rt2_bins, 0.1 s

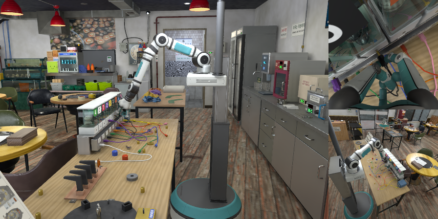R 691 176 969, 54 -10 -84, -84 -10 -53, 39, tips 0 28 100, 13 -1 145, 16 22 108, -16 22 108, -13 -2 145. Base. Camera 106 2040 1418, 12 -97 -21, -99 -12 -1

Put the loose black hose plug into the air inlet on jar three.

0 129 128 128 127 126 128 193 128 128 128 128 128 128 128 128 128 128 128 128 128 128 128 128 128 128
